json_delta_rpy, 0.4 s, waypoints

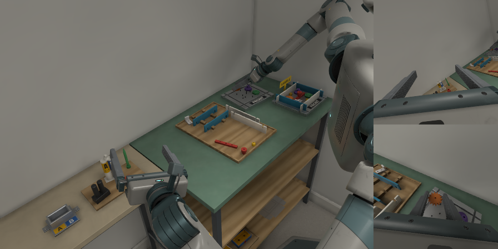R 461 -715 94, 74 -21 -64, -27 -96 0, 46. L 651 225 413, 57 -82 -7, -79 -53 -30, 128. Base. Camera 375 741 901, 21 -78 -59, -98 -20 -9

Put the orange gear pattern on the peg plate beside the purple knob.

{"right": {"position": {"x": -5.1, "y": -26.1, "z": -36.2}, "rotation": {"roll": 0.0, "pitch": 0.2, "yaw": -1.3}, "grip": 0.32}, "left": {"position": {"x": 0.4, "y": 0.2, "z": -0.3}}, "base": {"forward": 0.0, "left": -0.1, "turn_left": 0.1}}
